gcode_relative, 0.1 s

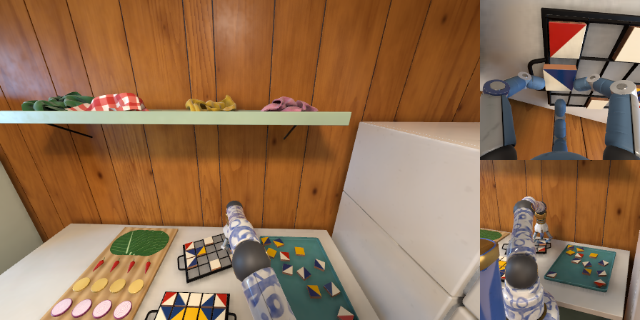R 710 223 57, 21 8 -97, 4 99 9, 40, tips 0 -33 134, 26 16 134, -17 10 130. Base. Camera 33 155 767, 93 3 -35, 4 -100 0

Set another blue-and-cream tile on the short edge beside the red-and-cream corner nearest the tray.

G91 G1 X0.4 Y0.8 Z-1.2 A0.4 B0.1 C-0.5 S25.3
